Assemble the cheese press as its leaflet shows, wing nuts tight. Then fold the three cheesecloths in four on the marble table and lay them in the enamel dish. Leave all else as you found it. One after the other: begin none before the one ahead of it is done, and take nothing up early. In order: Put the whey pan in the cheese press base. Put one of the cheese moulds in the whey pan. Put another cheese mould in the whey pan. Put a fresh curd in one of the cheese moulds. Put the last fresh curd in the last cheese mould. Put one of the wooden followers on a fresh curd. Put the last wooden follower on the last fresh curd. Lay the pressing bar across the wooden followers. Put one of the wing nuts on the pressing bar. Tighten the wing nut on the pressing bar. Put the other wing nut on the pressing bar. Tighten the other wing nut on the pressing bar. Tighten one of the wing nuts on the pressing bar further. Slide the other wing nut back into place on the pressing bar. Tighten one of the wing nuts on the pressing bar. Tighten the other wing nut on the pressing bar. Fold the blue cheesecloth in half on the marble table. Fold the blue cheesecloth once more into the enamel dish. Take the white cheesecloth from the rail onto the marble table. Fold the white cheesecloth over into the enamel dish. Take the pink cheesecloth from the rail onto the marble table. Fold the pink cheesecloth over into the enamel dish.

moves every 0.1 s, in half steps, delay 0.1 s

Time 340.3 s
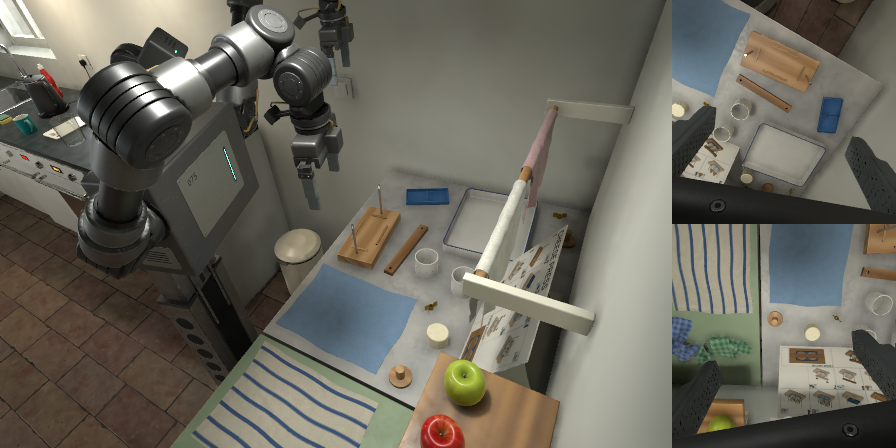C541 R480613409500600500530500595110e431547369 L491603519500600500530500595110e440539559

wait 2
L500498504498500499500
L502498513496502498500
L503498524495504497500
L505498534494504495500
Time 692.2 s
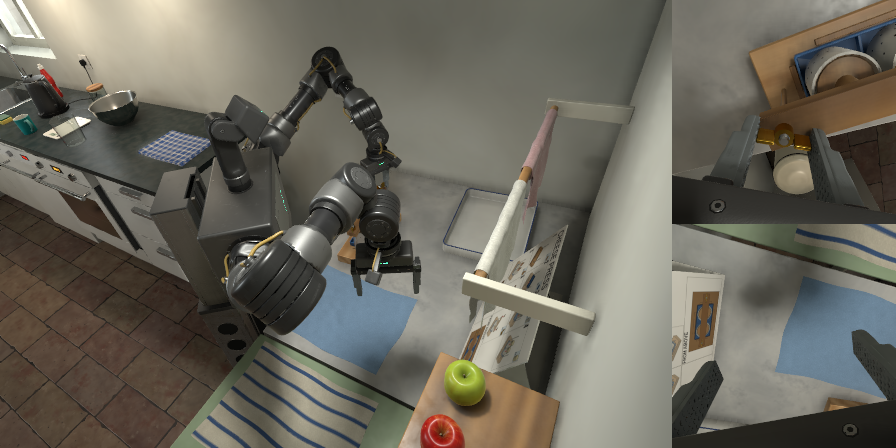C541 R504674391500600500400500508110e466602341 L511715538499600500409500459041e480621585

L498500499498534499500
hold
hold
hold
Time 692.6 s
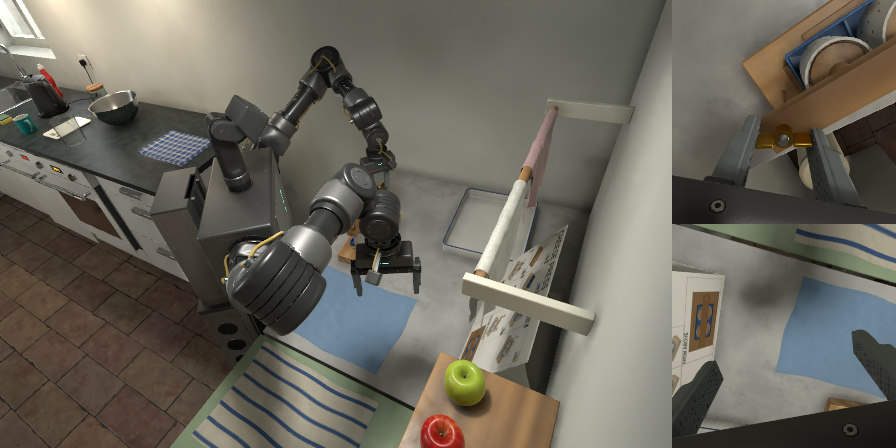C541 R504674391500600500400500508110e466602340 L511715538500600500404500473040e480621585

hold
L499500502500520500500
L499500502500538500500
L500500500500550500500
L500500500499550502500e499490493
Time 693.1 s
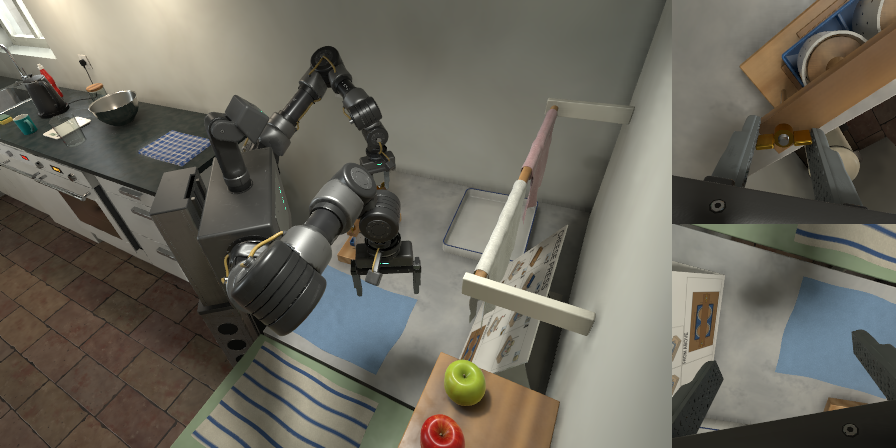C541 R504674391500600500400500508110e466602340 L510715538500600500401500485040e479621586

L498500499499550502500
L502498501500550500500
L502500501500548500500
L502500501500532500500
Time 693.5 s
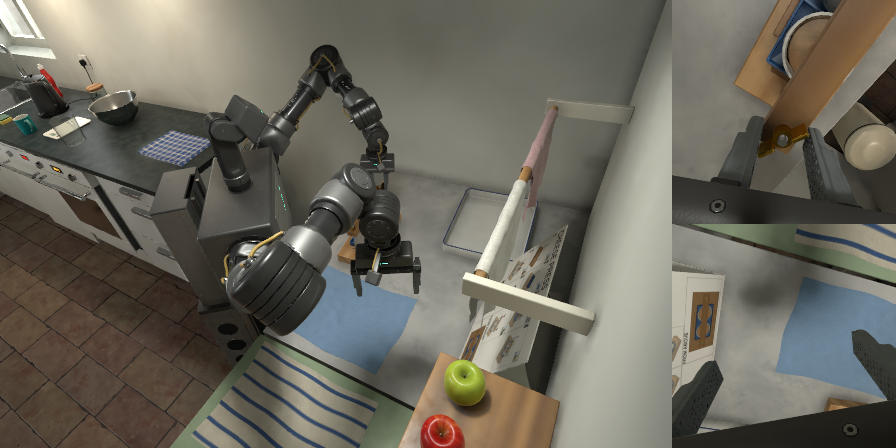C541 R504674391500600500400500508110e466602340 L510715538499600500403500525035e479620585

hold
hold
L500500500500500500503
L500500500
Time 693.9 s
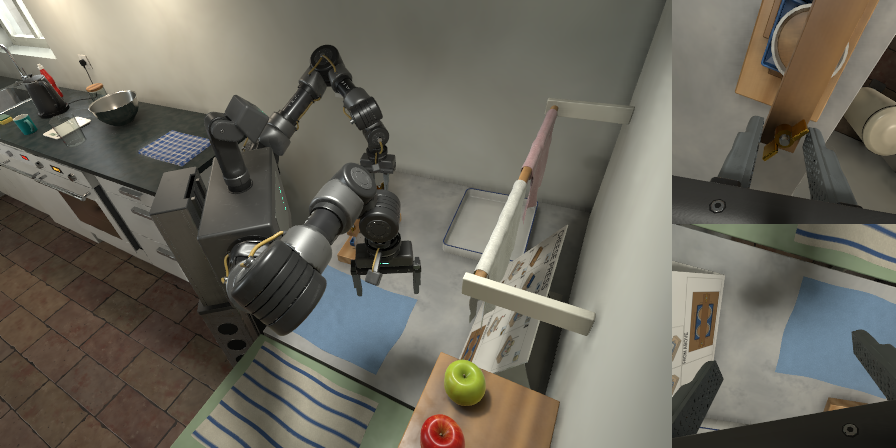C541 R504674391500600500400500508110e466602340 L511715538499600500406499535035e479620585

L500500500500500500511
hold
L500500500500500500509
L500494500500498500500
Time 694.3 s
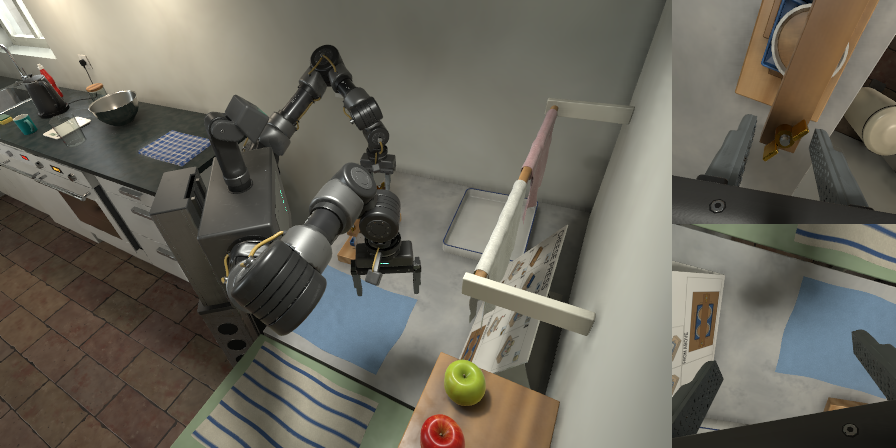C541 R504674391500600500400500508110e466602340 L511715538499600500406499535055e480620584

L498488499500498500503
L499476497500494500500
L497466496500490500500
L496460491501484498500
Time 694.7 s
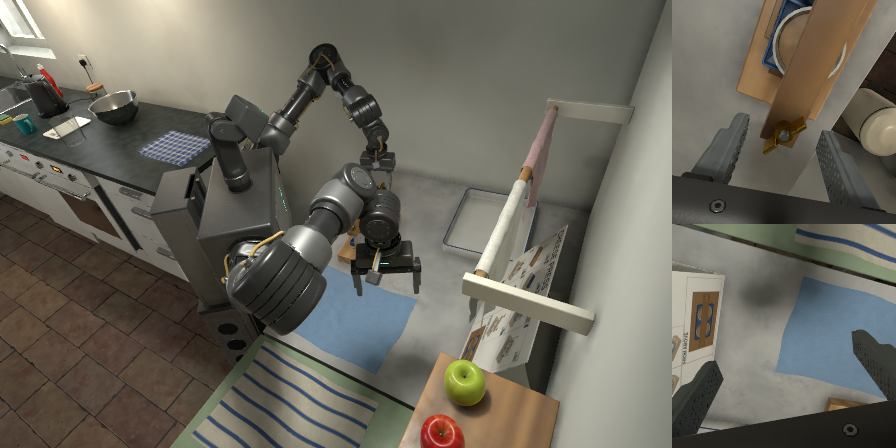C541 R504674391500600500400500508110e466602340 L510711537499600500405499531058e478618584

L492460485501480498500
L489470478500474500500
L485478472500468500500
L482488466500464500500
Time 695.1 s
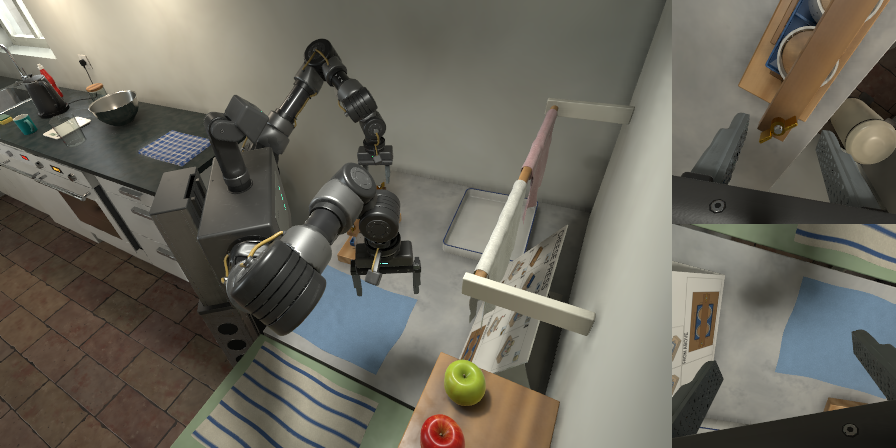C541 R504674391500600500400500508110e466602340 L508705533500600500401500514058e476614582

L481492463500462500500
L479494462500460500500e506484476
L478494464500460500500
L478492464500460500500
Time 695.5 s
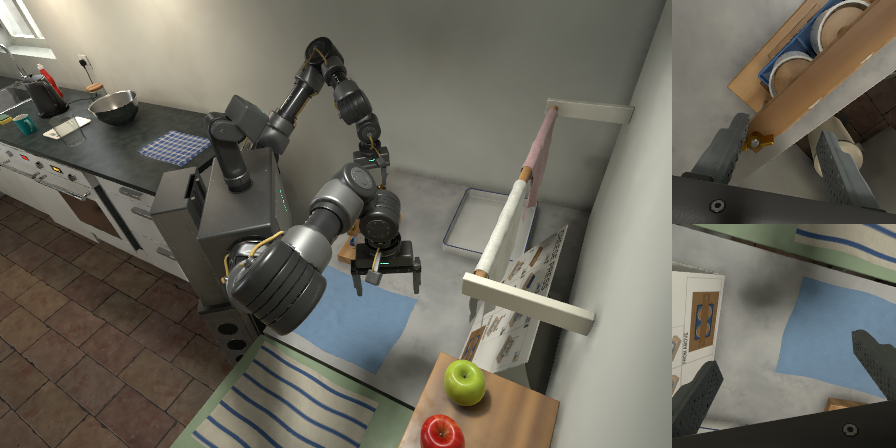C541 R504674391500600500400500508110e466602341 L504703526500600500401500486058e478611578

L479494462499460502500
L479494462499460502500
L478494464500460500500
L478494464500462500500
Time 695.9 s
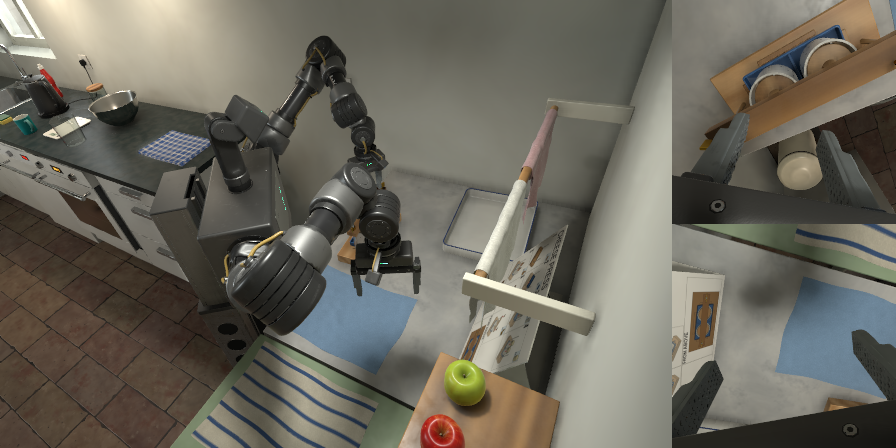C541 R504674391500600500400500508110e466602341 L500702518500600500409500460058e480609573

L479498462500460500500
L479502462500460500500
L479504462500460500500e511490467
L479504462500462500500e510490464
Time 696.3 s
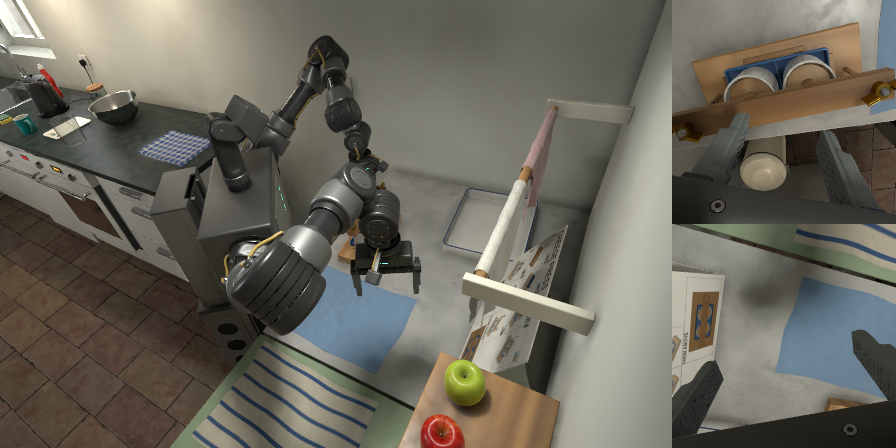C541 R504674391500600500400500508110e466602341 L496702511500600500423500436058e482608567

L479506462500460500500e511492465
L477506463500460500500e514496465
L478508464500460500500e514496465
L479506462498462499500e512496464
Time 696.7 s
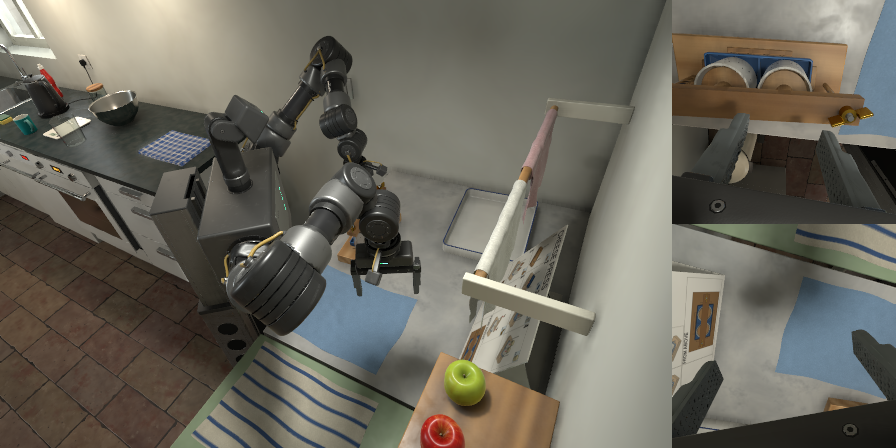C541 R504674391500600500400500508110e466602341 L492703503500600501443501418058e485606559

L479508462500460500500e512496461
L479506462500460500500e512496461
L479508462499460502500e510498460
L480506465500464500500
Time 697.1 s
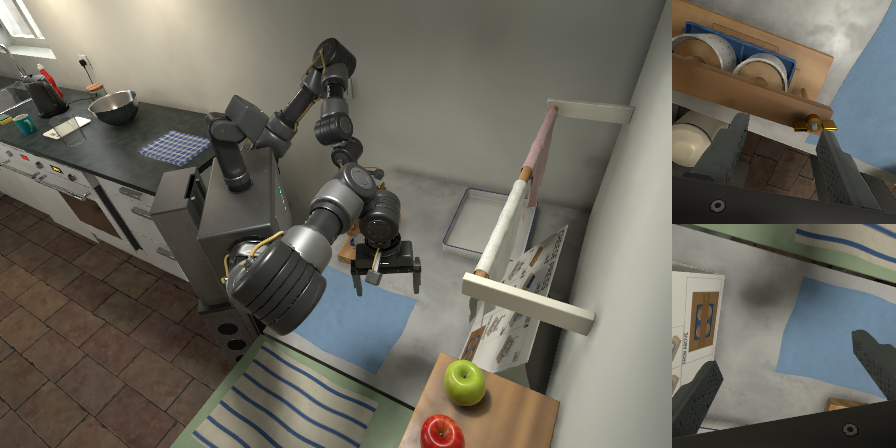C541 R504674391500600500400500508110e466602341 L488705495500600500468500405058e487605551

L482506470500468500500
L487504477500476500500
L492502485498484499500
L496500491498492499500
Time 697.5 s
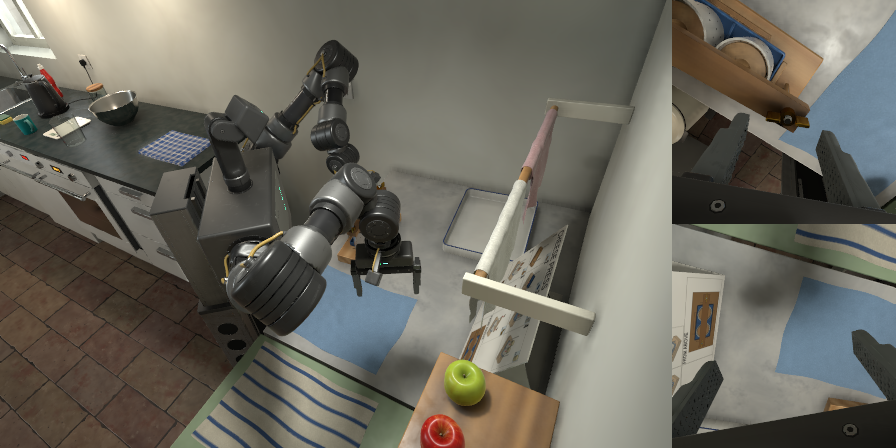C541 R504674391500600500400500508110e466602341 L485706491500600501485501401058e488605546

hold
L500500500
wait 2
L500504500
L500508500
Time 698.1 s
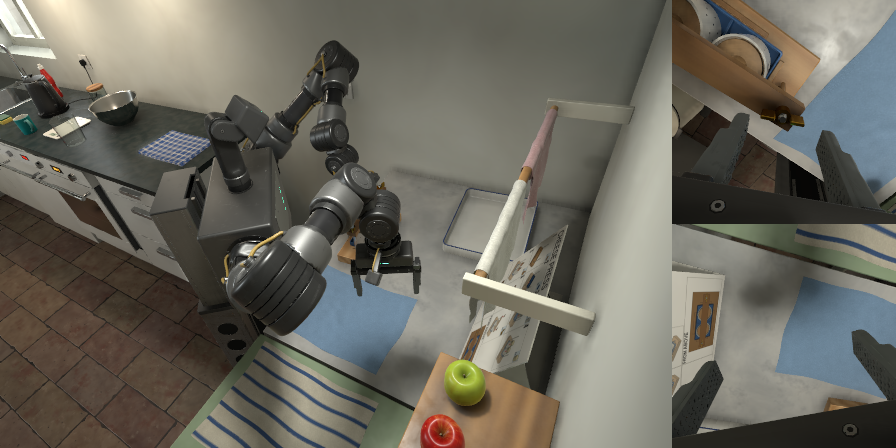C541 R504674391500600500400500508110e466602341 L485706490500600500487500401058e488605545

L499514502502498501500
L499520502502498501497
L500526500
L502528501
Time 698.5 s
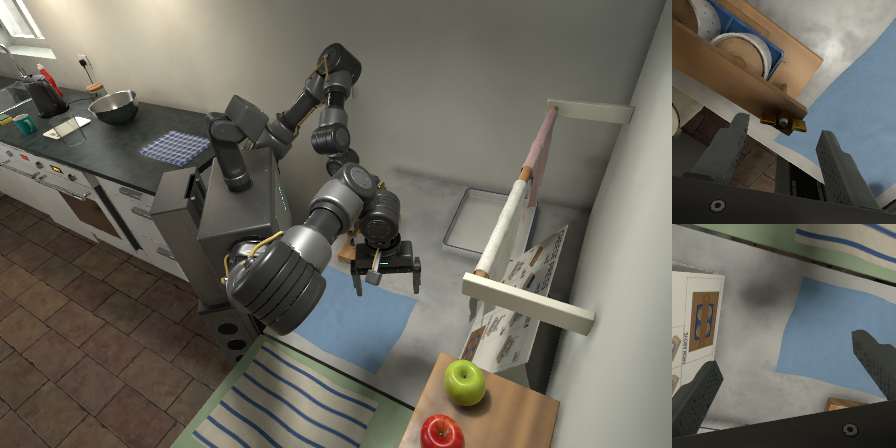C541 R504674391500600500400500508110e466602340 L485710490500600501488501401055e491608543

L501526503
L499524502
L499518502500498500500
L500512500
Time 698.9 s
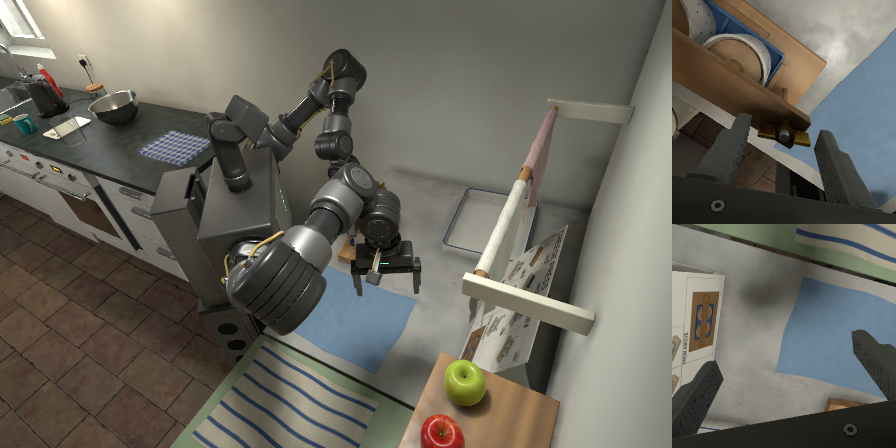C541 R504674391500600500400500508110e466602340 L485714490500600501488501401055e493611542

hold
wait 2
L500500500500500500492
hold
hold
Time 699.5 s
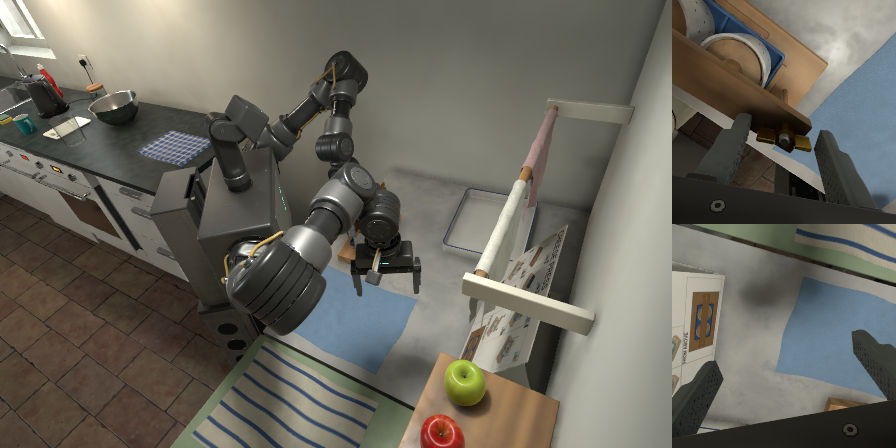C541 R504674391500600500400500508110e466602341 L485715490500600501489501401055e494612542

hold
L497500501500500500496
hold
L500500500500500500488
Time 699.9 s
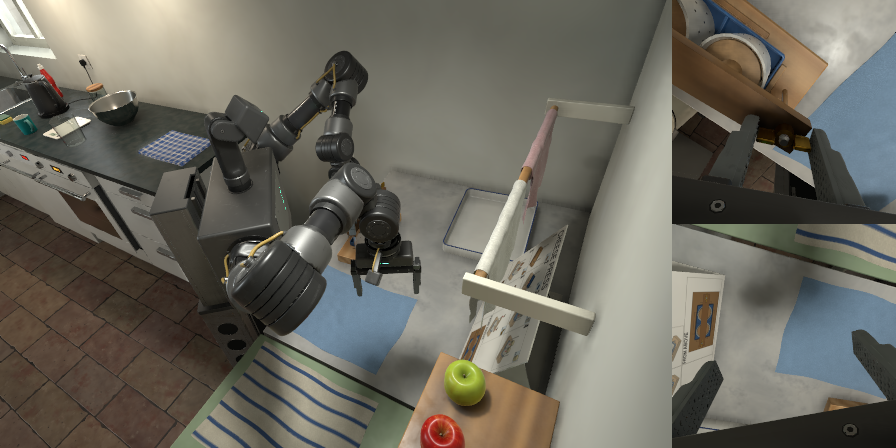C541 R504674391500600500400500508110e466602341 L485715491500600501489501401043e494612542

hold
hold
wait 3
L500498500500516500500
L500498500498530499500
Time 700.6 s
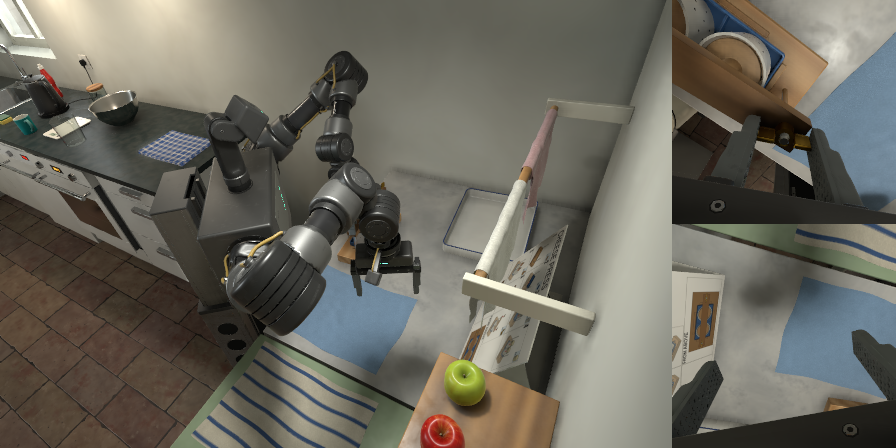C541 R504674391500600500400500508110e466602341 L485716490500600501488501401041e494612542

L499498502500540500500e498496504
L499498502500538500500
L499500502500526500500
hold
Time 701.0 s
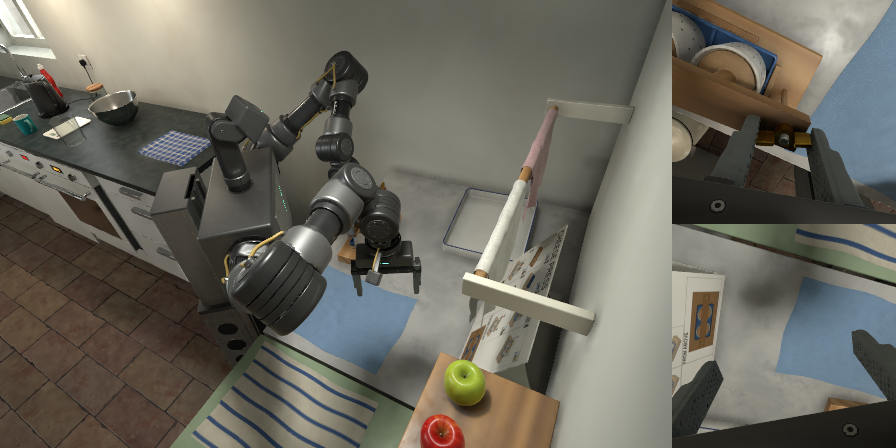C541 R504674391500600500400500508110e466602341 L485715490500600500466500406040e494612542

hold
hold
L502498501500516500500
L502498501499528502500
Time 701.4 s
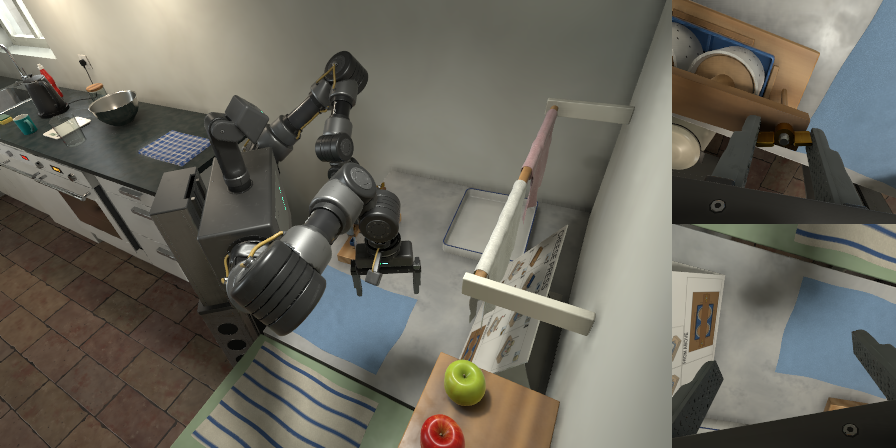C541 R504674391500600500400500508110e466602341 L485715490500600500463500407040e494612542

L499498502500538500500
L499500502500536500500
L499500502500524500500
L499500502500508500504
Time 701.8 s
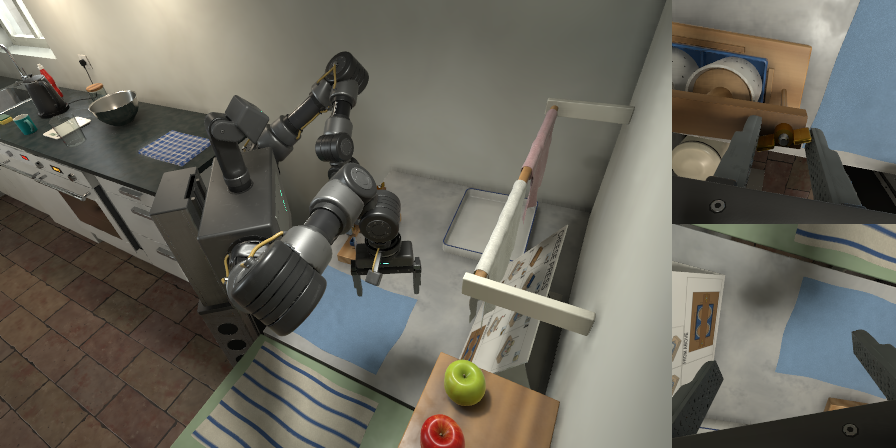C541 R504674391500600500400500508110e466602341 L485715490500600500441500419038e494613542

hold
L499500502500500500504
hold
hold
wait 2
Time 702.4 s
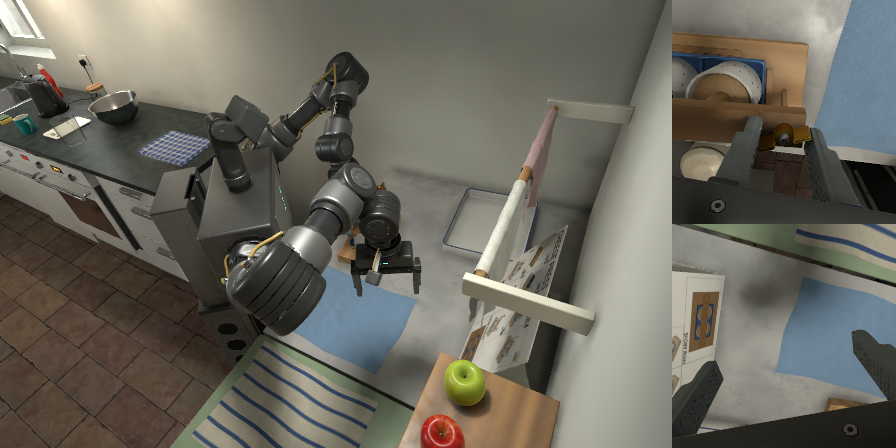C541 R504674391500600500400500508110e466602341 L485715490500600500439500421037e494613542

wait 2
L502500501500512500510e498494499
L502500501500528500507
L500498500500538500500
L498498499500540500500
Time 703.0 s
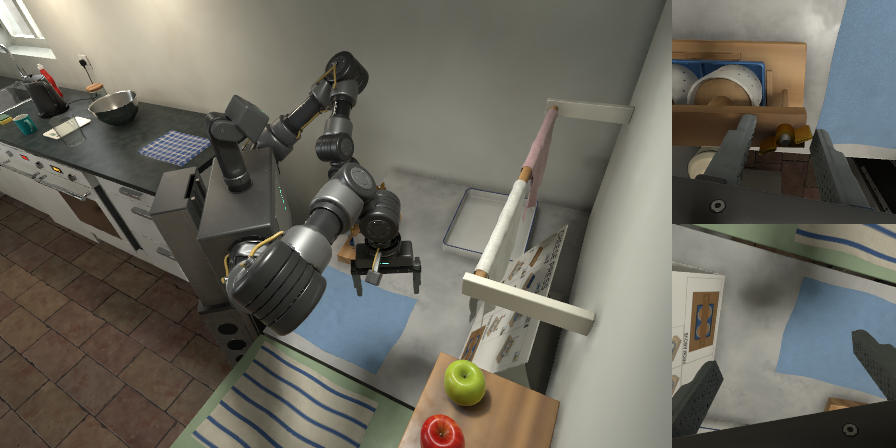C541 R504674391500600500400500508110e466602340 L485715491500600500432500426047e494612542

L500500500500540500500
L500500500499540502500
L500500500499538502500
L500500500500540500489
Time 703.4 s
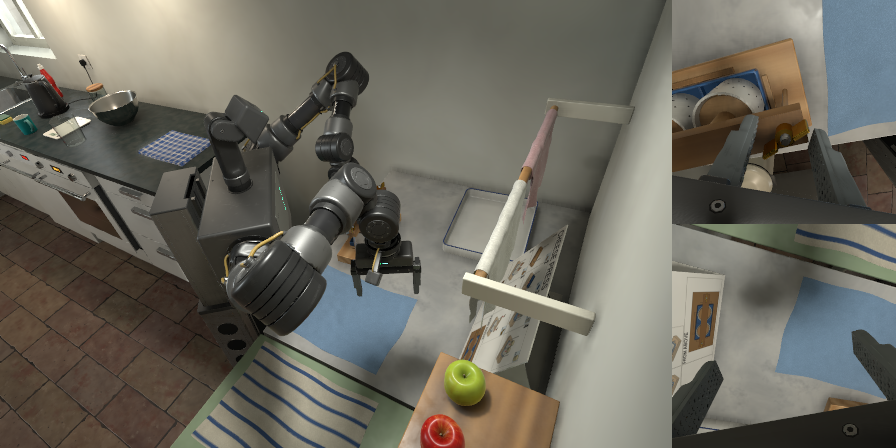C541 R504674391500600500400500508110e466602340 L485715490499600500413500451044e495614543

L500500500500540500500e496496498
L498500499500540500491
L500498500500538500500
L499500502500540500494
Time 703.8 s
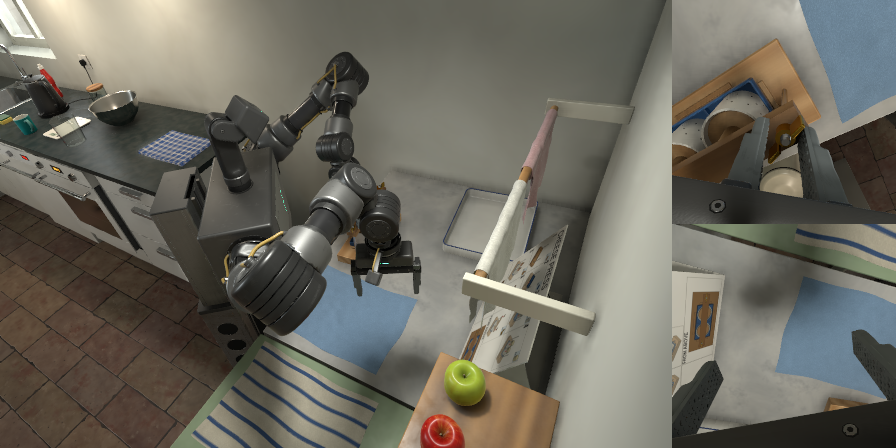C541 R504674391500600500400500508110e466602341 L485715490500600501403500477024e494613542

L499500502500540500500
L500500500500540500497
L500500500500538500500
L500500500500538500500
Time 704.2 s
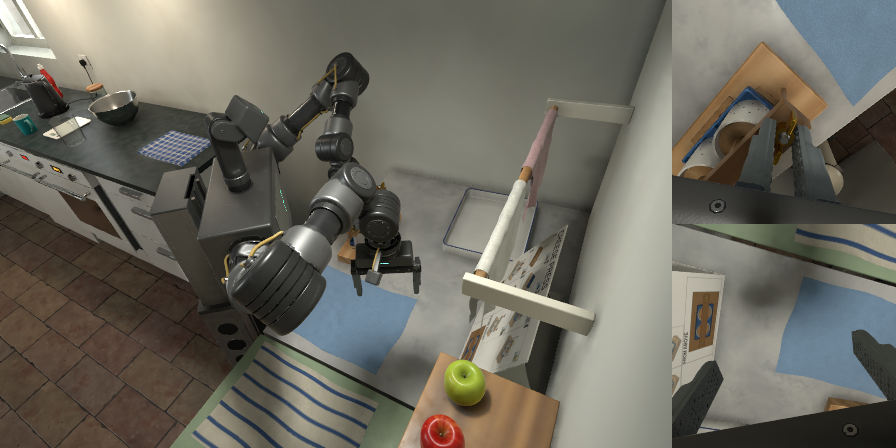C541 R504674391500600500400500508110e466602341 L485715491500600501400500501016e495614542

L500500500499540502500
L500500500499540502500e499498502
L502500501498540499500
L502500501498536499500
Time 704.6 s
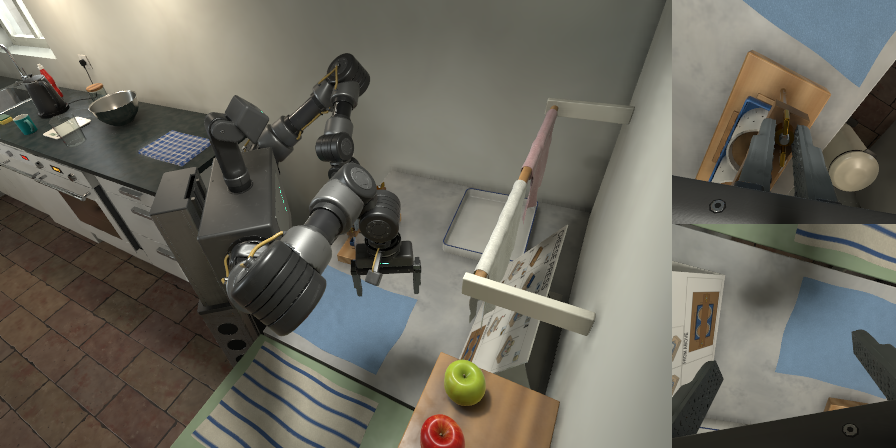C541 R504674391500600500400500508110e466602341 L485715490499600500405499532016e495614543

L500500500500524500500
hold
hold
hold
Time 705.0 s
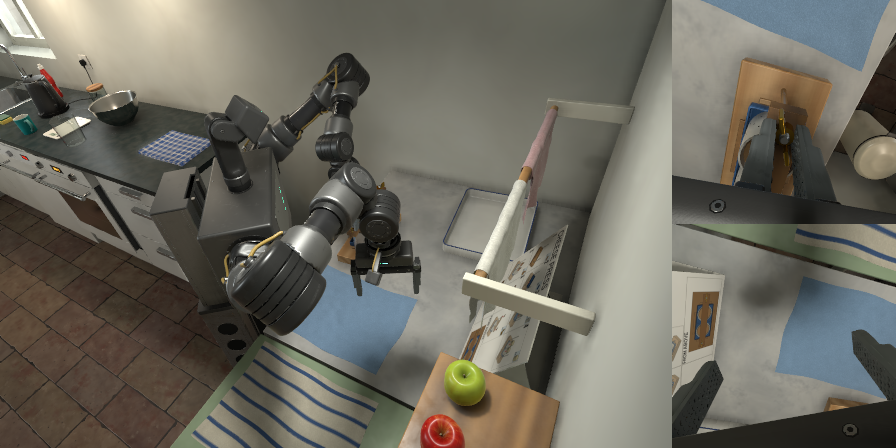C541 R504674391500600500400500508110e466602341 L485715491500600500411499545015e495614543

L500500500500516500500
L500500500500532500500
L500500500500540500500
L500500500500536500500
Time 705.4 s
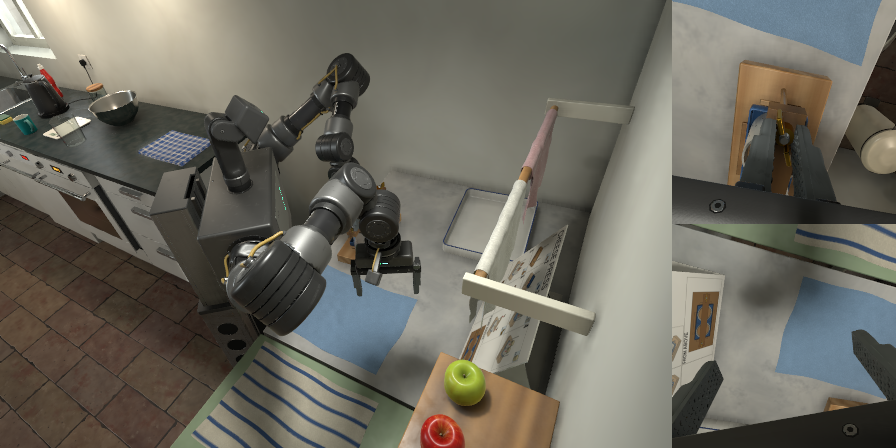C541 R504674391500600500400500508110e466602341 L485715490500600500418499557015e495615543

L502500501500524500500
hold
hold
hold
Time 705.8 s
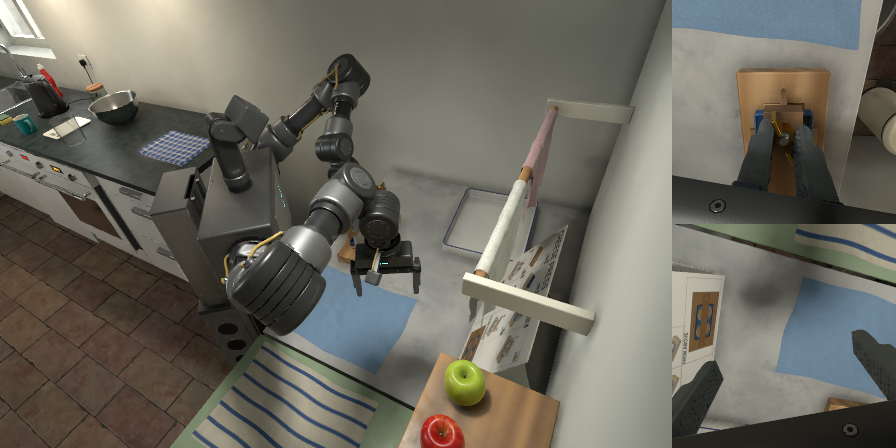C541 R504674391500600500400500508110e466602341 L485715490500600501426500567018e495615543

L502500501500514500500
L502500501500524500500e499494502
L502500501500520500500
hold
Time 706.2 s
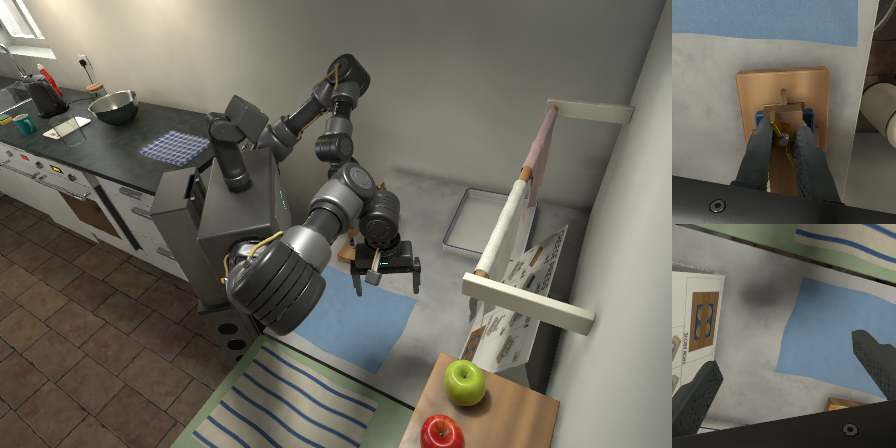C541 R504674391500600500400500508110e466602341 L484715490500600501431499573020e495614543

hold
hold
hold
L503498499498506499500
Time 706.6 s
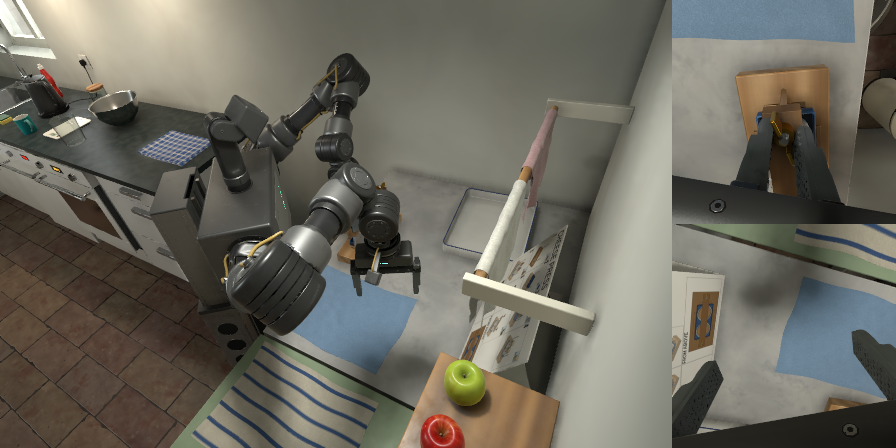C541 R504674391500600500400500508110e466602340 L484716491500600501433499574016e495614543

L503498499498518499500
L503498499500528500500
L503498499500524500500
hold
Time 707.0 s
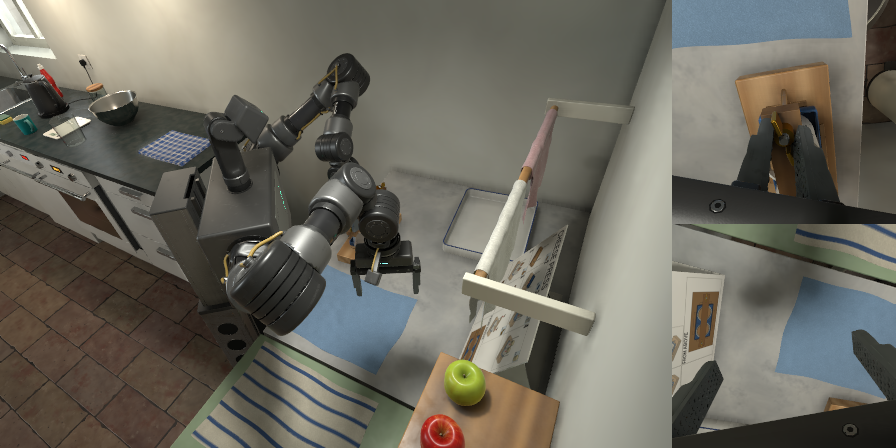C541 R504674391500600500400500508110e466602340 L484715491500600500442499582019e495615543

hold
hold
L503500499500520500500
L503500499500532500500
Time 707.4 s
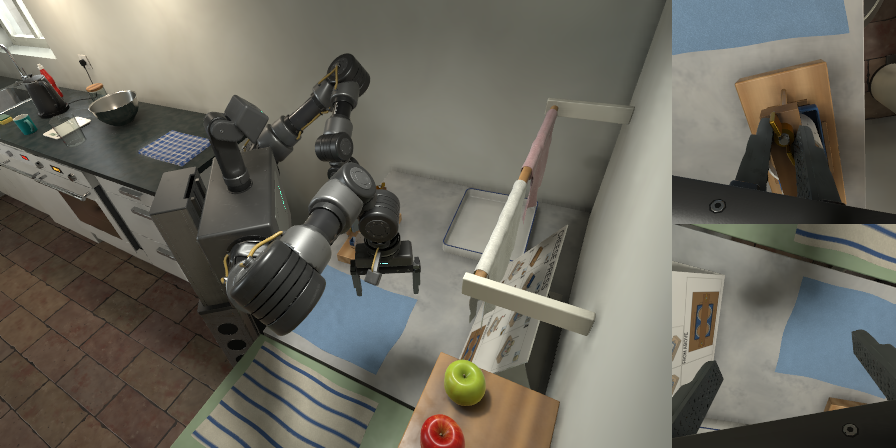C541 R504674391500600500400500508110e466602340 L484715491500600500444500583019e496615543

L503500499500530500500
L501500498
hold
hold
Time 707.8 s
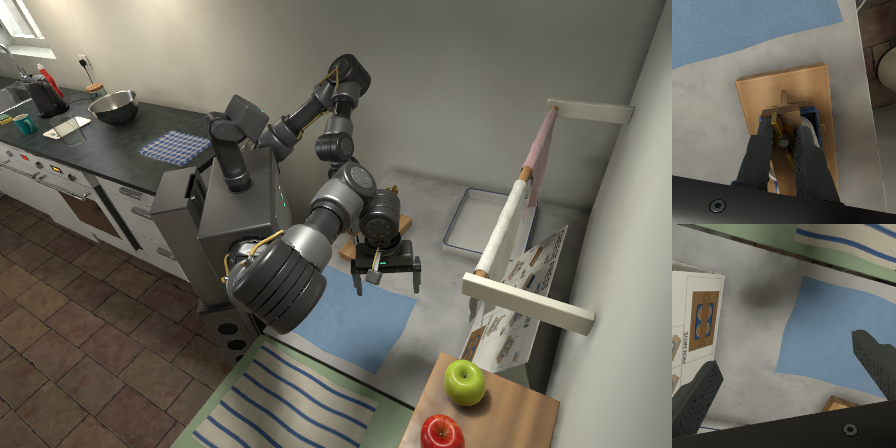C541 R504674391500600500400500508110e466602340 L485716491500600500456500590017e496615543

hold
L499498497499518502500
L499498497499530502500
L499498497500526500500
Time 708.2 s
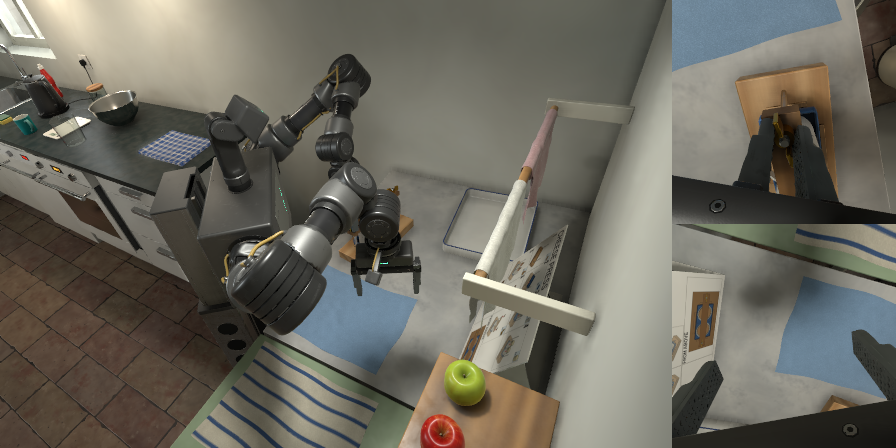C541 R504674391500600500400500508110e466602340 L485715491499600500463499593018e496616543

hold
hold
L498500499500502500500
L498500499500498500510
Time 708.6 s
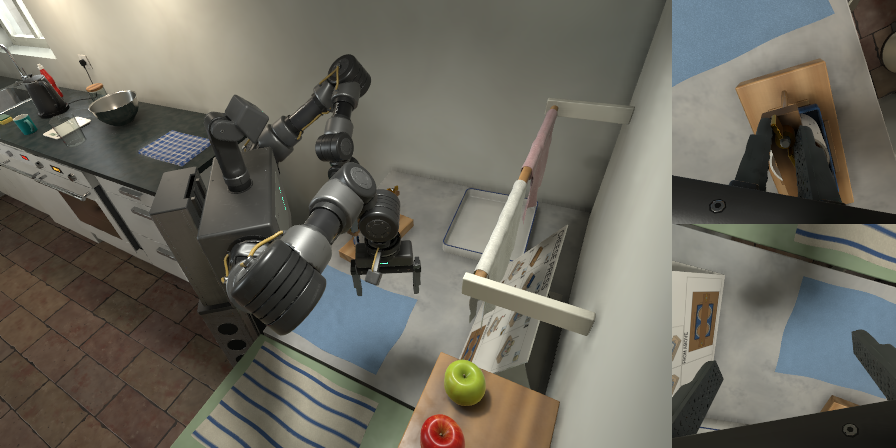C541 R504674391500600500400500508110e466602340 L485715491500600500468500595020e496616543

L498500499499492502504e497494501
L501498498499488502510e496494500
L500494500500484500500
L500488500500480500509
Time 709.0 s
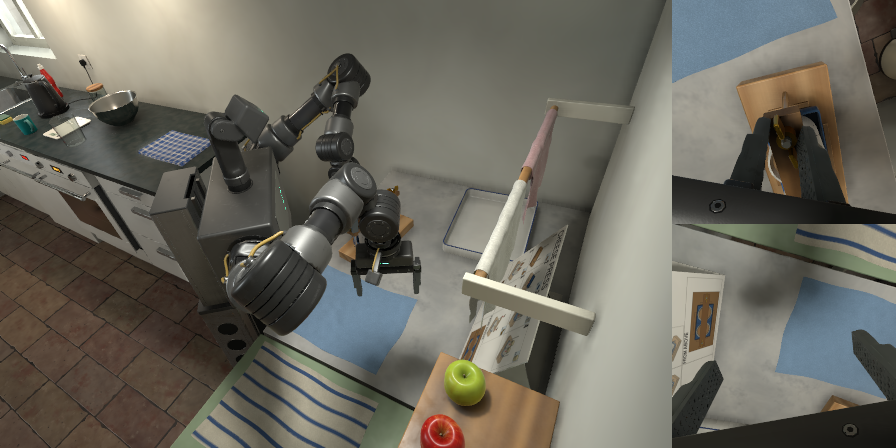C541 R504674391500600500400500508110e466602340 L485715490499600500462500592024e495615543

R498500504500498500500 L499478502500480500500
R497502510500494500496 L501470503500480500500
R492504520500486500500 L503462504500482500500
R489506530500480500495 L504462505500480500500
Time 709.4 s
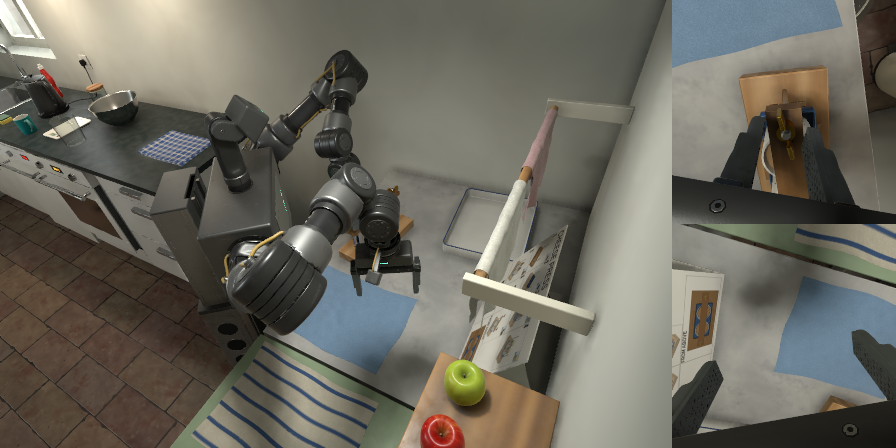C541 R504674392500600500400500505106e467601341 L485711491499600500449500586033e492611546

R486510544500472500500 L510470512500476500500
R484512552499466502495 L516480517500470500500
R482514556500462500500 L521488525500464500500
R482514556502462501496 L524492528500462500500
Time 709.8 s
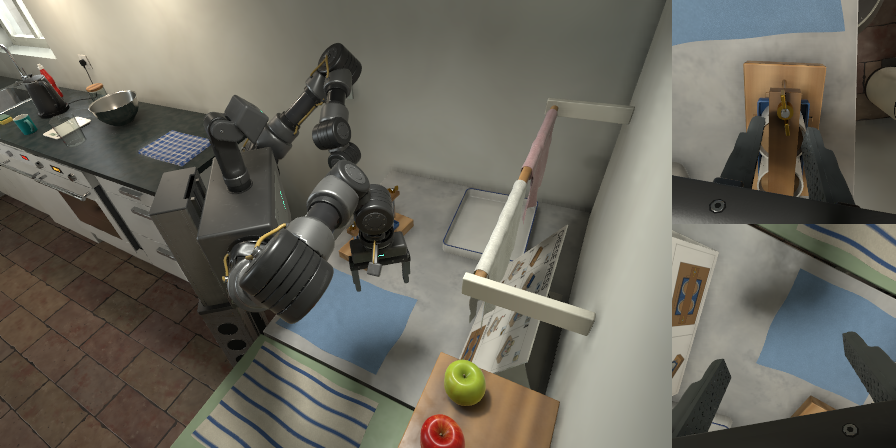C541 R501677401500600500401500485096e471599347 L487705493500600500435500576033e489608551

R482512556502464501500e518484534 L524494528500460500500
R480512555500464500495 L524496526500460500500
R480512555500462500500 L524496528500462500500e489498526
R481514558502462501495 L525496529500462500500
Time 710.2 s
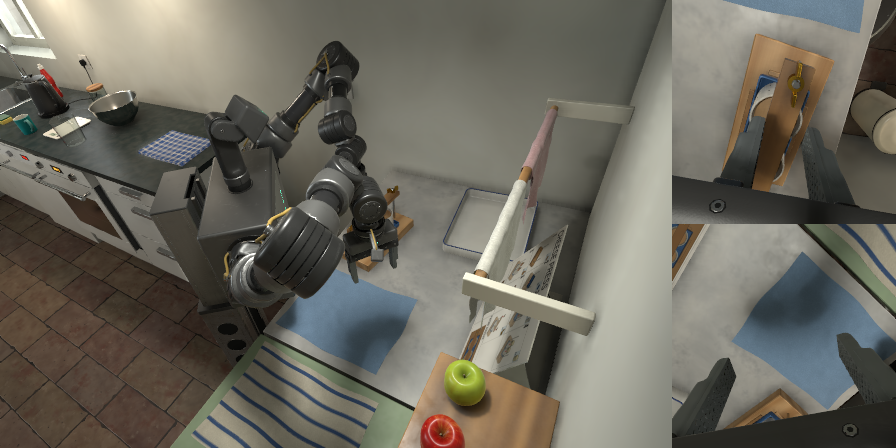C541 R497679412500600499408500460087e475596355 L492704499499600500416500555033e488609557

R481514558502464501500 L525496529501460498500
R482514556502464501495 L526496527501460498500
R483514554500462500500 L524496528500460500500
R482512556500462500495e519488553 L524494528500460500500
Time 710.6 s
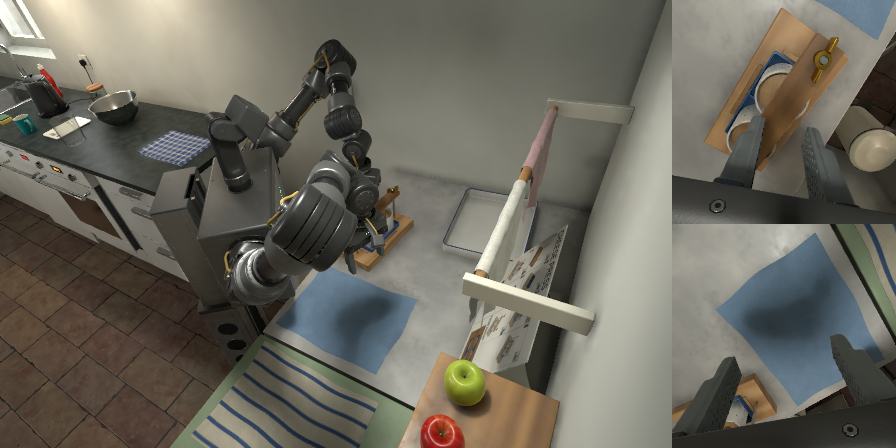C541 R494682422500600500420500440077e479594362 L496703504500600500406500533033e486609561

R479512557502462501500e517488554 L525496529500460500500
R479512557502464501495 L525496529500460500500
R482514556502464501500 L525496529500460500500
R485516555500462500496 L524496526502462501500
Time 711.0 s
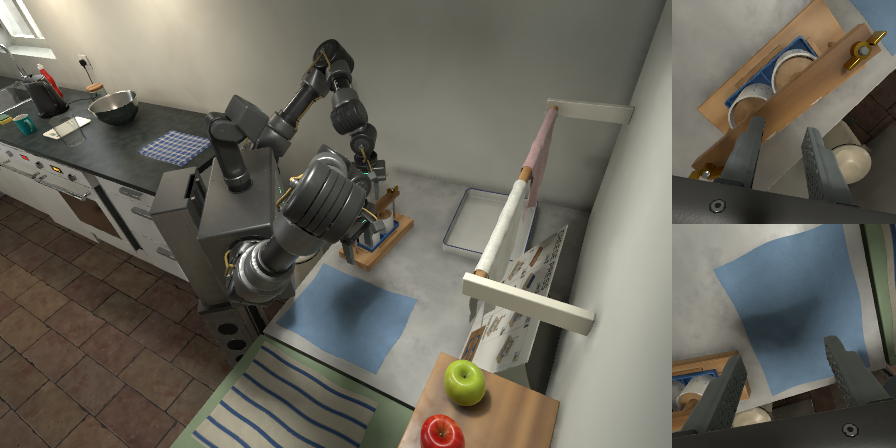C541 R489685435500600500441500419067e485592376 L502702510500600499400500502033e485611567

R488516557500462500500 L524498524502462501500
R490516558500464500495 L522500523501460498500
R492516559503464499500 L520502522501460498500e494502511
R494516558502462501496 L518502518500460500500
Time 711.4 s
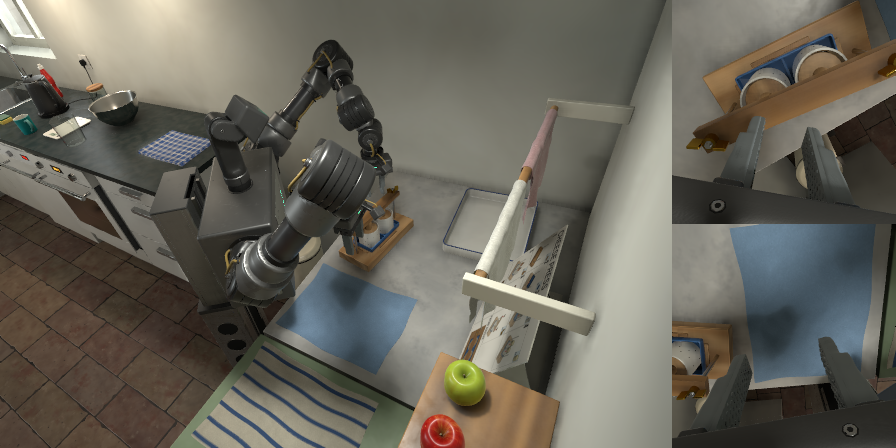C541 R487688445500600499461499408058e488592386 L506702515500600500402500478033e484612570

R495516556500462500500e512502563 L517502516500460500500
R497518557500464500496e510502566 L517504516500460500500
R496518559501464498500 L516506517500462500500
R496518559502462501496 L516506517500462500500
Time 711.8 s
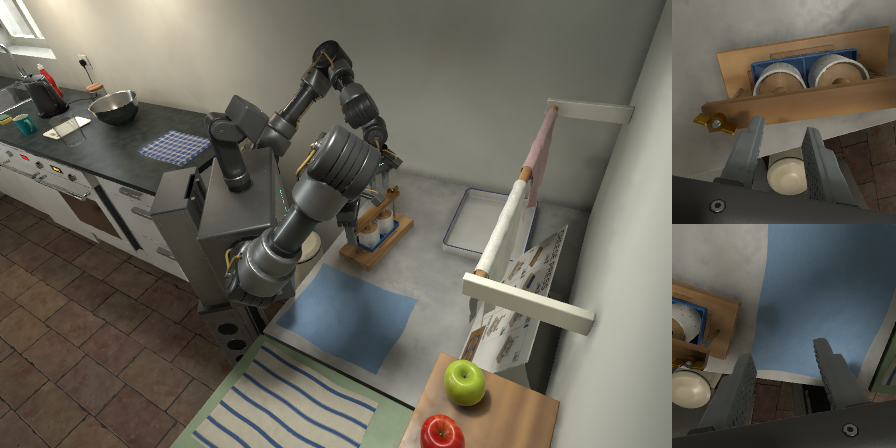C541 R486692458500600499489499401050e491593403 L510703519499600500414499449033e484614572

R496516559502462501500 L517506516500460500500
R497516557500464500495 L517504516501460498500
R496516559501464498500 L517504516501460498500
R496518559500462500496 L516506517500460500500
